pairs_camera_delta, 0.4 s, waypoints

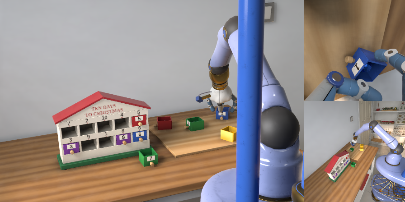R 283 48 1825, 15 72 67, 21 -69 69, 61, tips 0 29 102, 38 22 147, -38 21 147. Base. Camera 683, -5 -95 -32

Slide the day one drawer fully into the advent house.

position x=+0 y=+8 z=+2 rotation rx=+0.0 ry=-0.1 rz=+0.1 grip=-1 index index_x=+0 index_y=+0 index_z=+0 middle middle_x=+0 middle_y=+0 middle_z=+0 | base forward=+0 left=+0 turn_left=+0.0
